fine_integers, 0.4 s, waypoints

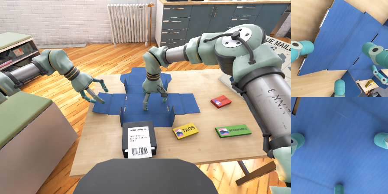R 574 -30 797, 0 1 -100, 0 100 1, 111, tips 0 -63 147, 55 31 146, -56 32 146. L 563 224 833, 1 -52 -85, 87 -42 26, 77, tips 0 45 147, 43 -25 147, -39 -22 147. Base. Head 0 44. Camera 105 3 1284, 71 0 -70, 0 -100 0
57409,-2996,79664,77,-31383,-84,11134,0,-6337,14665,5498,3066,14643,-5636,3172,14609,56304,22417,83342,22782,13354,-3678,7695,0,4494,14670,4311,-2487,14691,-3888,-2208,14684,0,0,0,12,7725

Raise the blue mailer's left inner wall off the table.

57216,-3100,78465,155,-31362,9,11121,0,-6425,14684,5507,3175,14722,-5522,3175,14745,56394,17913,88546,21909,12774,-4303,7043,0,4439,14659,3398,-1902,14561,-3911,-2208,14680,1,6,5,-14,7722
